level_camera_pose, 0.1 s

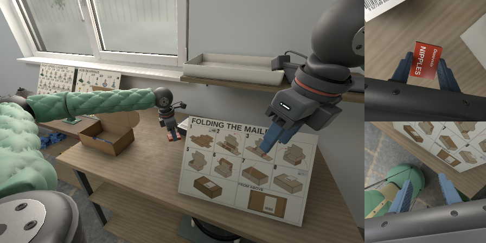R 194 211 263, -9 98 18, 88 0 47, 48. L -42 470 634, 19 98 6, 28 0 -96, 44. Base. Camera 1326, 0 52 85, 100 0 0
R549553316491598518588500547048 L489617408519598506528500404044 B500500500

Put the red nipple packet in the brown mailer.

L477614407519598507536500407033
